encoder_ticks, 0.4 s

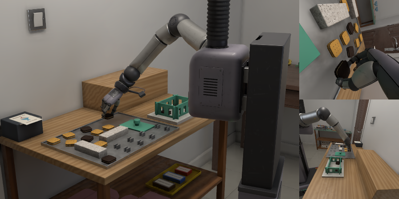R joints 120 38 11 86 33 -25 -142, 563 -241 850, 36 -10 -93, 28 96 0, 23, tips 13 14 104, 13 64 105, 5 37 59, -8 34 52. Torso joints 765. Base. Camera -227 1186 1421, 37 -88 -30, -92 -38 -1
3418,2484,2169,3022,2424,1759,430,23,13,14,104,13,64,105,5,37,59,-8,34,52,765,0,0,2048

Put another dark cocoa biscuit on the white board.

3654,2611,1937,3139,2346,1675,372,8,13,26,102,14,52,103,5,37,55,-8,34,49,765,0,0,2048
